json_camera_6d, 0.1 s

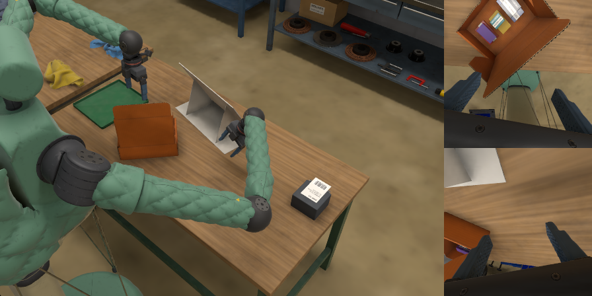R 24 -6 1910, -51 56 65, 55 80 -25, 80. L -340 -227 1733, -2 77 63, 65 49 -58, 105. Base. Camera 2251, 1 -70 -71
{"right": {"position": [0.024, -0.006, 1.910], "rotation": [0.658, -0.235, 0.715, 0.552, 0.796, -0.247], "gripper": 0.080}, "left": {"position": [-0.340, -0.227, 1.733], "rotation": [0.760, -0.401, 0.512, 0.650, 0.493, -0.579], "gripper": 0.105}, "base": [0.000, 0.000, 0.000]}

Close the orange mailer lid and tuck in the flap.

{"right": {"position": [0.024, -0.006, 1.910], "rotation": [0.659, -0.235, 0.715, 0.553, 0.796, -0.247], "gripper": 0.080}, "left": {"position": [-0.332, -0.197, 1.724], "rotation": [0.856, -0.324, 0.404, 0.517, 0.561, -0.646], "gripper": 0.108}, "base": [0.000, 0.000, 0.000]}
